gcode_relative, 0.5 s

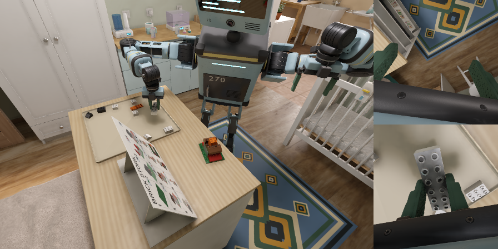R 319 -361 942, 0 -1 -100, -21 98 0, 31. L 339 340 1185, 0 0 -100, 0 100 0, 110. Base. Camera 1100 17 1583, -72 -18 -67, -25 97 2

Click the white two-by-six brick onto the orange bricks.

T1 G91 G1 X59.8 Y103.9 Z27.3 A-0.1 B-0.1 C5.0 S20.7
